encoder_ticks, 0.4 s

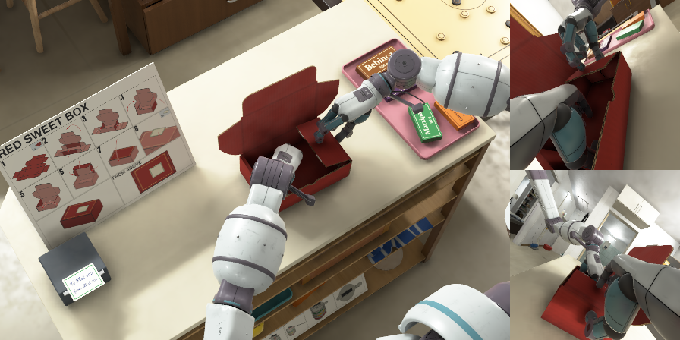R joints 70 44 -61 88 131 -51 -80, 699 -54 80, 3 57 -82, 4 82 57, 35, tips 23 20 142, 23 96 144, 9 54 92. L joints 60 40 -52 106 48 -59 -4, 697 86 9, 13 5 -99, -61 79 -4, 33, tips 21 -21 138, 23 -95 140, 9 -55 93. Torso joints 486. Base. Camera -32 662 1627, 42 -29 -86, -55 -84 1
2848,2545,1352,3048,3535,1472,1141,35,23,20,142,23,96,144,9,54,92,2731,2501,1459,3253,2600,1373,1999,33,21,-21,138,23,-95,140,9,-55,93,486,0,0,2048

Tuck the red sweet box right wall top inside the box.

2962,2546,1225,3086,3365,1501,1326,13,24,33,140,25,84,141,9,53,85,2733,2495,1450,3237,2600,1368,1990,40,19,-19,139,22,-104,144,9,-55,93,484,0,0,2048
